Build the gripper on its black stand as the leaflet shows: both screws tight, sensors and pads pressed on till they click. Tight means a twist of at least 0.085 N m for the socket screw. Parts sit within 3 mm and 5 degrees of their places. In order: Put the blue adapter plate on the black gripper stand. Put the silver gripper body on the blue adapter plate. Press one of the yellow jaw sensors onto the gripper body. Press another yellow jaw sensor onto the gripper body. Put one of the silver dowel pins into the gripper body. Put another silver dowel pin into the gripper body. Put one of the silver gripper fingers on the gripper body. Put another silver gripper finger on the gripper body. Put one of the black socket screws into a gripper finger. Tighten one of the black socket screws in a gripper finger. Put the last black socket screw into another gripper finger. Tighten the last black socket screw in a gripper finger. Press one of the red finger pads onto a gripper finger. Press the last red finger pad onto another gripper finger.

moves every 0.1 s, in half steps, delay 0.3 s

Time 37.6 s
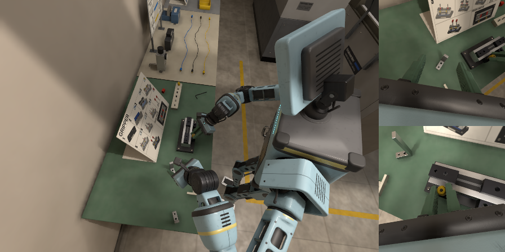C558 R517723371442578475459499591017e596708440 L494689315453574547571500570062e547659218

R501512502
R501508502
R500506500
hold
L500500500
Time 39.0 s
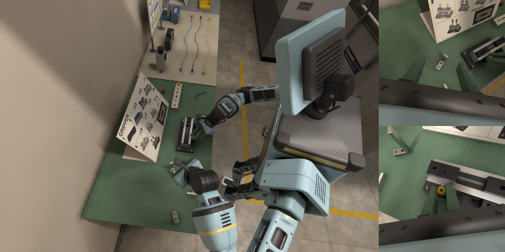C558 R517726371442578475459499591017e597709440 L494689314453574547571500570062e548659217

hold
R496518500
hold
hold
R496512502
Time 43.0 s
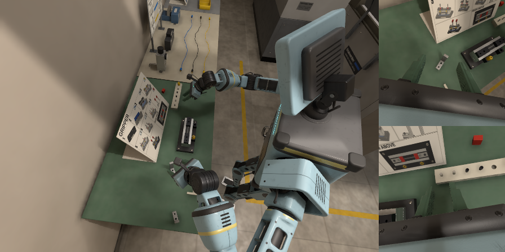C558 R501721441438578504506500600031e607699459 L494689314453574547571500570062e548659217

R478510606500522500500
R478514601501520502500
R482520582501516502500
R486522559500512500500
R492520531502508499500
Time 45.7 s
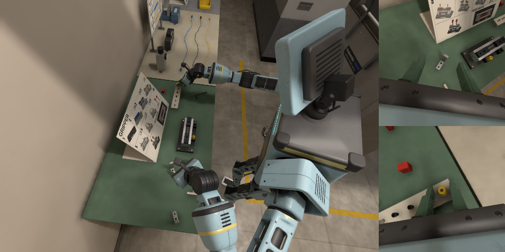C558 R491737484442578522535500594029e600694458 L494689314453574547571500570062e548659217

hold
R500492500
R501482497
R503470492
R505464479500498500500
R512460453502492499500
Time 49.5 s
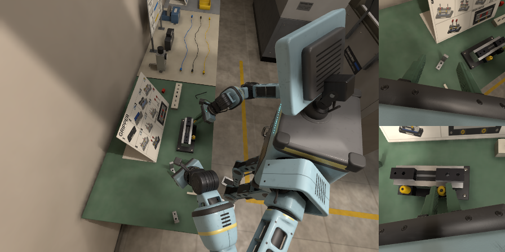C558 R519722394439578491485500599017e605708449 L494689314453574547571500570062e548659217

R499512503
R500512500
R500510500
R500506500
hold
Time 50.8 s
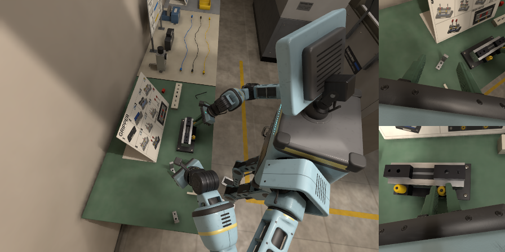C558 R519726394438578491485500599017e607710448 L494689314453574547571500570062e548659217

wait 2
R496512500
R498508501502500499500
R498502501500500500500
R500498500500500500500
R500496500
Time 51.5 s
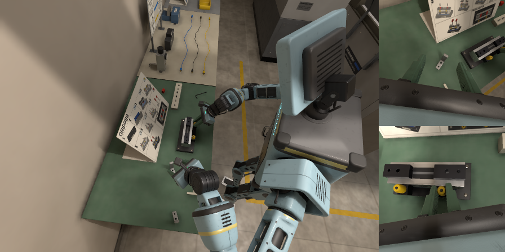C558 R519726394439578491485500599017e606710448 L494689314453574547571500570062e547659218

hold
hold
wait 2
R500496500499500503511
hold
R503502501500500500500
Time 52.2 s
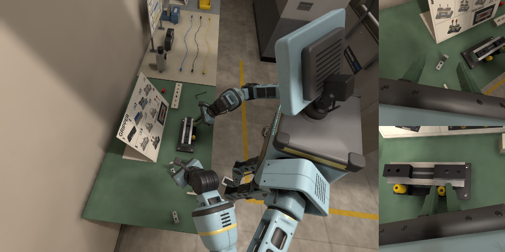C558 R519726394439579491485500599017e606710448 L494689314453574547571500570062e548659217

hold
hold
hold
hold
R500490500
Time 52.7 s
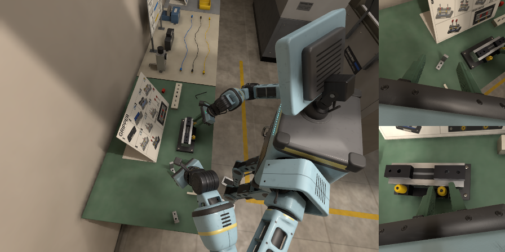C558 R519725394438578491485500599028e607710449 L494689314453574547571500570062e548659217

R500476500
R497460504
R492454511
R475462531501500497500
R458480553501500497492
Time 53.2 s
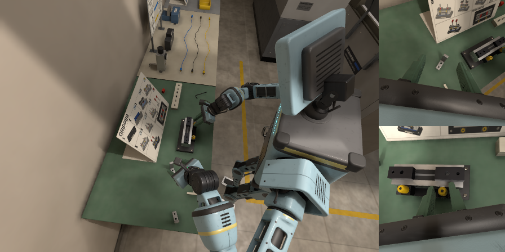C558 R519722394438578491485500599028e606709449 L494689314453574547571500570062e548659217

R446502571501500497500
R440520580500500496500
R439530583
R440536580501500497500
R440540580
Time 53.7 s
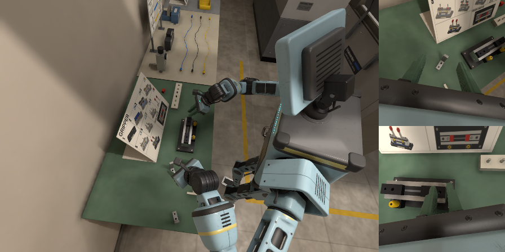C558 R509717407440580491484499599020e602703452 L494689314453574547571500570062e548659217

R441536578502500499500
R446534571501500497500
R454530560
R468522543
R482514525
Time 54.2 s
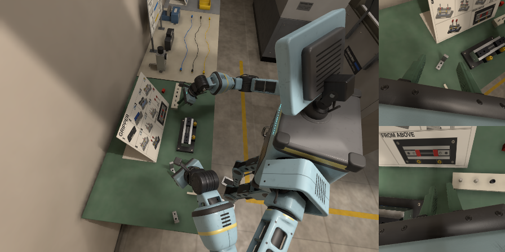C558 R493727429443582491484499599020e599698453 L494689314453574547571500571062e548659217

R492506511
hold
hold
hold
hold
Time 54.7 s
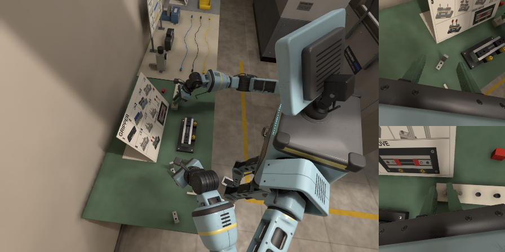C558 R487731437444582491484500599020e594695452 L494689315453574547571500570062e548659217

R500504500
R500510500
R502516499501500497500
R502520499
R500522500
R500522500
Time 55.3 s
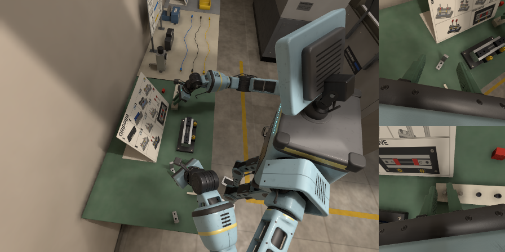C558 R487732437444582491484499599020e594696451 L494689314453574547571500570062e548659217

R500516500
R500510500
hold
hold
R500500500500500500480
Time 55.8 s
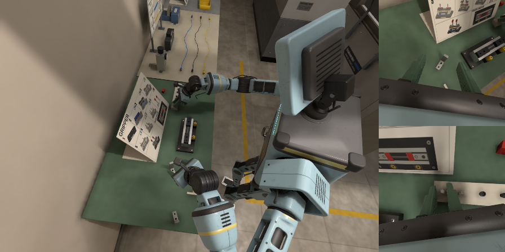C558 R487737437444583492484499599020e594697450 L494689314453574547571500570062e548659217

hold
hold
hold
hold
hold
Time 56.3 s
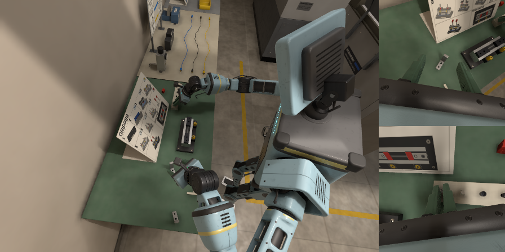C558 R487738437444583492484499599007e594697450 L494689314453574547571500570062e548659217

R500492500
R501482497
R501472493
R504464482
R512460458
R521462433
R527468416
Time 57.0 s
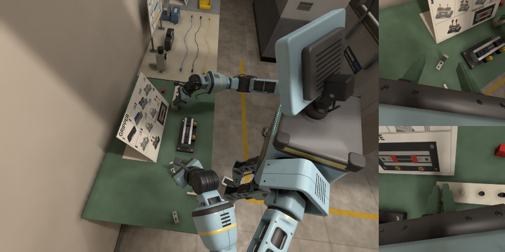C558 R487733436444583492484499599006e594696451 L494689315453574547571500570062e548659217

R526474412
R526476407
R526476407500498500500
R527478409
R527478409
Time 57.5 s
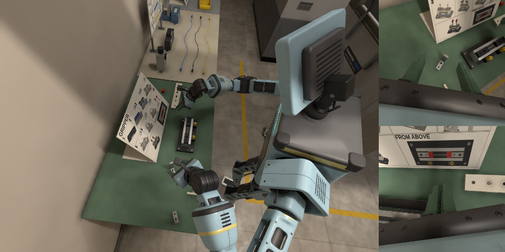C558 R493724416444582492484499599006e594697450 L494689314453574547571500570062e548659217

R527478409e479512459
R527478409
R529482408
R526486412
R521496428
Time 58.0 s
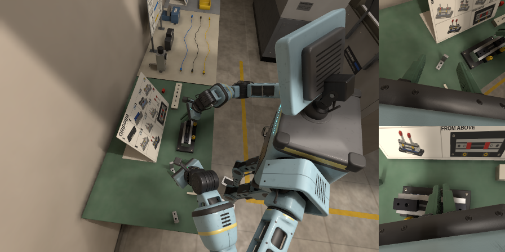C558 R501717391444582492484499599006e590700442 L494689315453574547571500570062e548659217

R517506446
R509512470
R503512489
R499508498
hold
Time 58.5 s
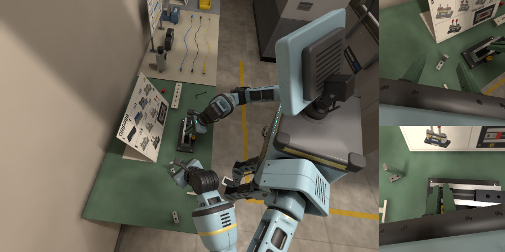C558 R507716371443582492484499599006e585702431 L494689314453574547571500570062e548659217

R500500500
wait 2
R501502502501500497500
R501506502
R501510502
R501516502
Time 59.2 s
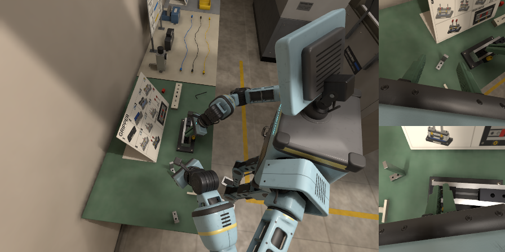C558 R507717370443582492484499599006e585702430 L494689314453574547571500570062e548659217

R500516500
R500516500
R500516500
R500514500
R500510500
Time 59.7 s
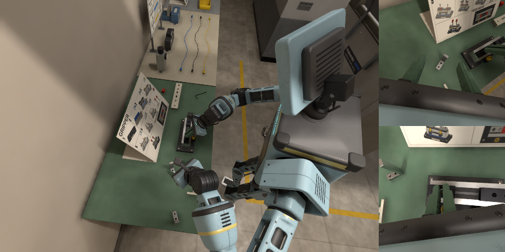C558 R508720371444583492484499599006e586703430 L494689314453574547571500570062e548659217

R501506502
hold
hold
hold
R500502500502500499512
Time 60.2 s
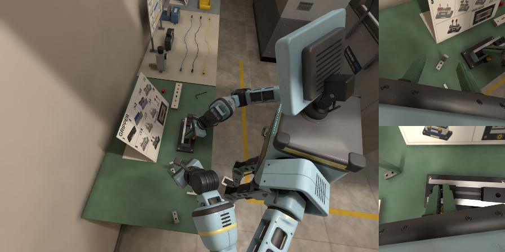C558 R508723371444583492484499599006e587704430 L494689314453574547571500570062e548659217

hold
hold
hold
hold
hold
R499494498
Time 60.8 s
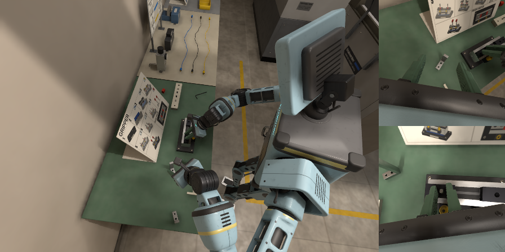C558 R508723371444583492484498599018e586704430 L494689315453574547571500570062e547659218

R500484500
R497474511
R493472526
R485480557
R478492584
R475504599498500501500
R474510601
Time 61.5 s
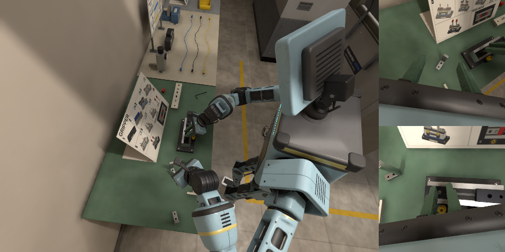C558 R507718374444583492484498599018e585702432 L494689314453574547571500570062e548659217

R475514603
R474514601
R474514601
R473514604
R474514601
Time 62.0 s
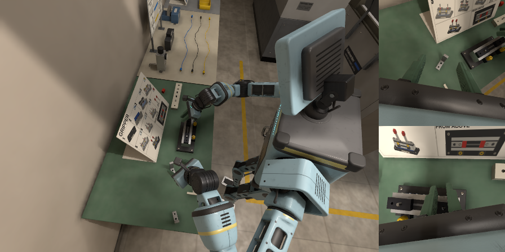C558 R500719399444583492484499599018e592699445 L494689315453574547571500570062e548659217

R473514600
R476518601499502503500
R475522596
R481526580
R485528557
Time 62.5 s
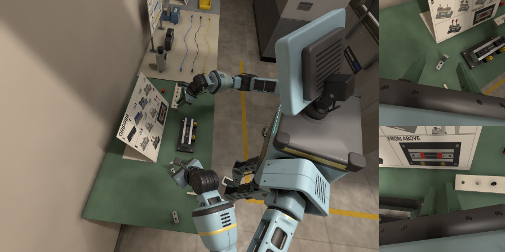C558 R493723428445583491483499599018e596695453 L494689314453574547571500570062e548659217

R493524531
R497516511
hold
hold
hold
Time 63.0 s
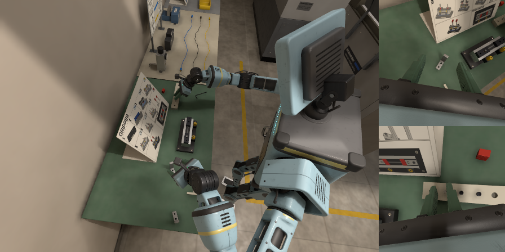C558 R488730446444582491484500599018e596693455 L494689315453574547571500570062e548659217

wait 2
R501506502
R501514502
R500522500
R500528500
R500524500
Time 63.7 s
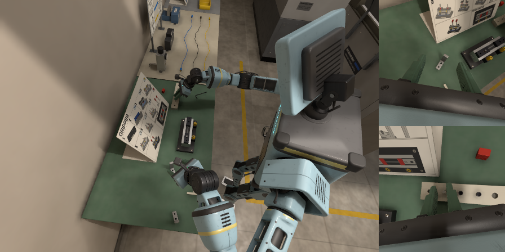C558 R488732447444582491484499599018e596693455 L494689314453574547571500570062e548659217

R500516500
hold
hold
R500500500500500500482
hold
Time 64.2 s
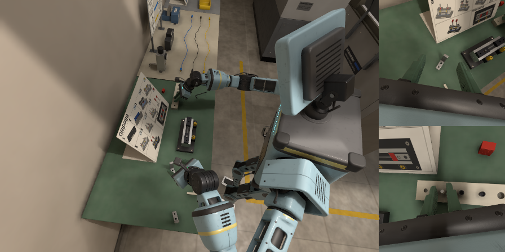C558 R488737447444582491484499599018e596695453 L494689314453574547571500570062e548659217

hold
hold
hold
hold
R502492499
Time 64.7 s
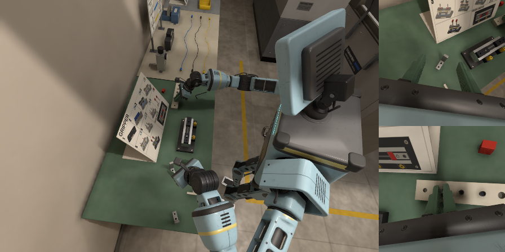C558 R488738447444582491484499599006e596696453 L494689314453574547571500570062e548659217

R501484497
R502472495
R506464486
R516458465e507502505
R524458442e511510503
R530462428
R536468421
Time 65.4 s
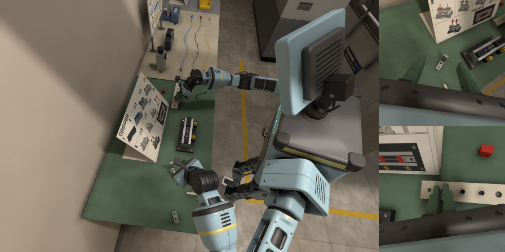C558 R489732445444582491484499599006e597694455 L494689315453574547571500570062e548659217

R536470418
R535472416
R535474416
R535474416
R535476416
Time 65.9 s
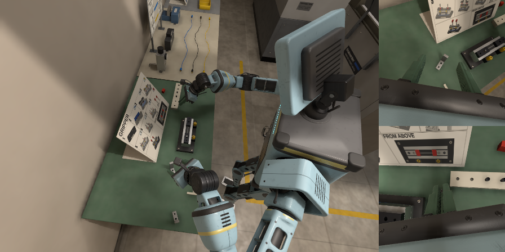C558 R497722426443582492484499599006e599697455 L494689314453574547571500570062e548659217

R535482419
R529492433
R521502453
R511510474
R504512491
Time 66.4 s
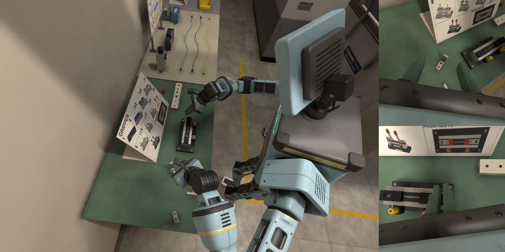C558 R507715403443582492485499599006e596700450 L494689314453574547571500570062e548659217

R501508497
hold
hold
hold
hold
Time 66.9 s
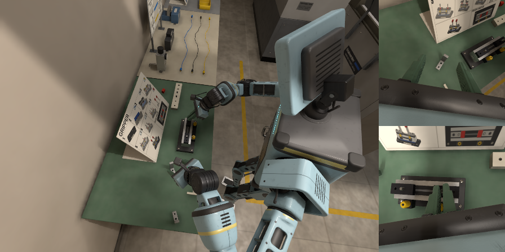C558 R510717396443582492485499599006e596702448 L494689315453574547571500570062e547659217

R500504500
R499508503501500497500
R499512503
R500514500
R502518499
R500516500
R500514500
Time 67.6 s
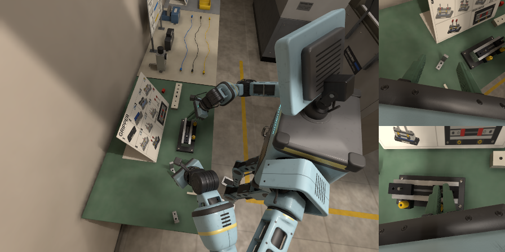C558 R510718397444583492484499599006e596702448 L494689314453574547571500570062e548659217

R500514500
R500512500
R500506500
R500504500
hold
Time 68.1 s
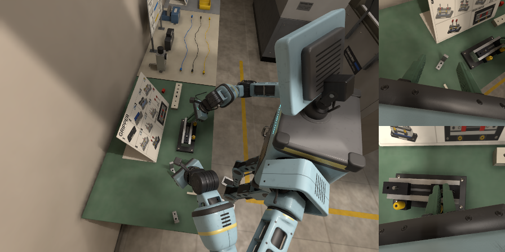C558 R510723397444583492484499599006e597704447 L494689314453574547571500570062e548659217

hold
R500502500
R500502500500500500512
R500500500
hold
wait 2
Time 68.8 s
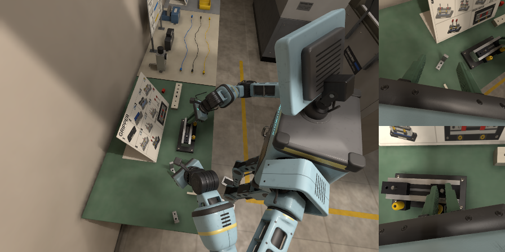C558 R510723397444582492484499599018e598704447 L494689314453574547571500570062e547659217

hold
R500494500 L500506491500504500478
R501484502 L502514478500506500500
R505472504 L504526460499510498500
R512464514500502500500 L506540443495516496500e556418473
R527458535501504502500 L507548427495520496500e557416484
R544458554499506503500 L507550418496524497500e554428490
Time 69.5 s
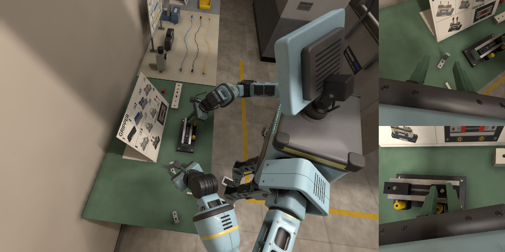C558 R510721397444582492484499599018e597703448 L494691311455574549573500568041e550654215

R554464565499506503500 L507554413495524498500e544458493
R556466570500506504500 L507552413495524498500e536486491
R557470572500508504500 L508554415494524497500e527502491
R559470571500508504500 L506552416494524497500
R559472571499508503500 L506550425494522497500
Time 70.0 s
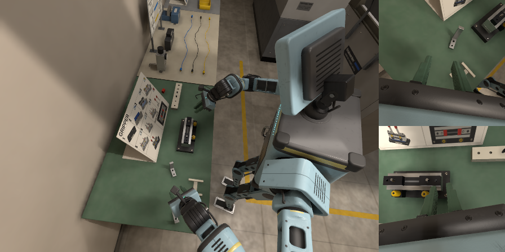C558 R521710410442581494489499599018e604700457 L496705289467578553585501552040e565635211

R557470572499508503500 L507540435495520498500
R558472573499508503500 L506530454497514499500
R557472572500508504500 L501518472497508499500
R557470572500508504500 L501508488
R558470573500508504500
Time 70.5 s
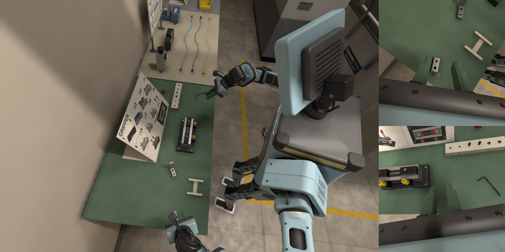C558 R537702430438579499497499600018e624695471 L498718269480581554594500534040e570637209

R560470572500508504500 L502500499
R559472571499508503500
R553474563499508503500e599426509 L500500500
R544478554500506504500
R529484539
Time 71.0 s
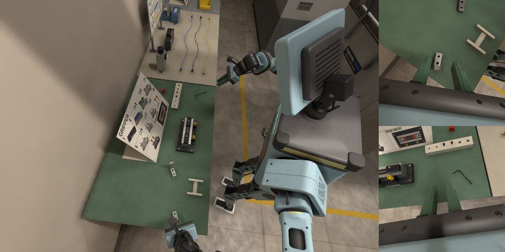C558 R554694450435576503505500600018e651683480 L498719266482582554595500532040e570638209

R516490523500502500500
R507494510
R502500504
hold
hold
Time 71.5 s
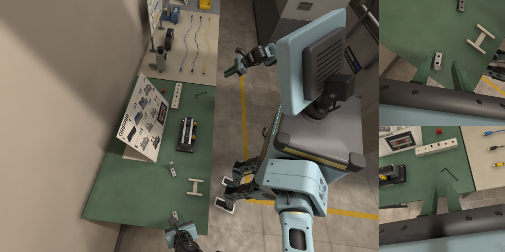C558 R563689461434575506509500600018e671663481 L498719266482582554595500532040e570638209

L499504498
L498508496
L500514496
L499518494
L498524496499498503500
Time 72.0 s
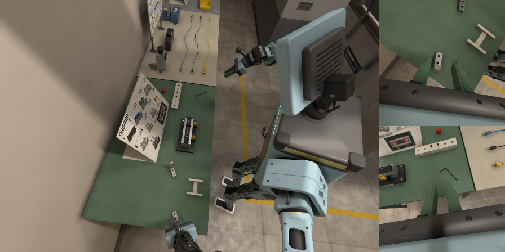C558 R563689461434575506509500600018e672661481 L498720266482582554595500532040e570638209

L499526498
L502526499500500500500
L500522500
L500516500
L500508500
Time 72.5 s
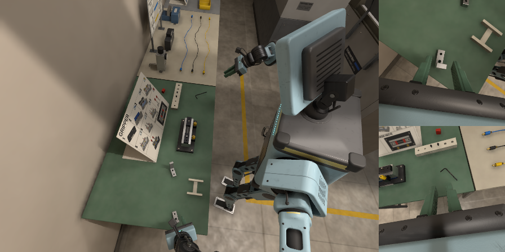C558 R563689461434575506509500600018e672661481 L498726265480582554594501533040e568640209

L500504500
hold
hold
L500500500500500500460
hold
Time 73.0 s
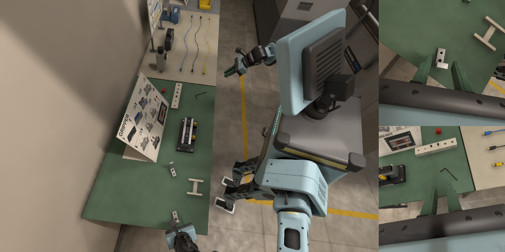C558 R563689461434575506509500600018e672661481 L498729265481582554595501532040e567641209

hold
hold
hold
hold
hold
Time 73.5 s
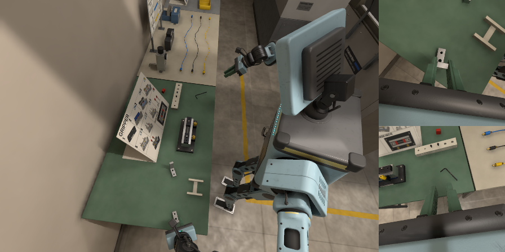C558 R563689461434575506509500600018e672661481 L498729265481582554595501532020e567641209

hold
L500492500
L499484503
L500474513500502500500
L504466529
L506462560500506500500
L509464583500508500500
L511468596500510500500
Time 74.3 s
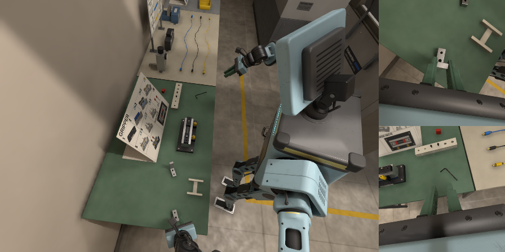C558 R563689461434575506509500600018e672661481 L498725267481582554595501532020e567640209

L510472598502510499500
L510474598502510499500
L509474596501510502500
L510474598501508502500
L509474599502508499500
